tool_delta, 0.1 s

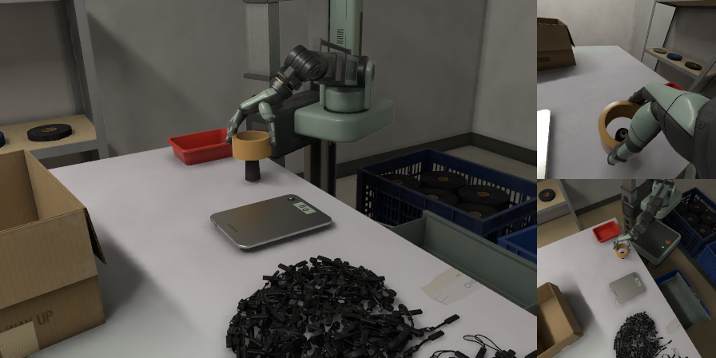R -57 398 1236, -12 90 -42, -96 0 28, 96, tips 16 -10 123, 21 106 124, 4 99 126, -12 101 122. Camera 1269, -1 38 93, 100 3 0

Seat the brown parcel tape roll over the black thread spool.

R486499528500500500486t501527503i499483503m500495500r500500500
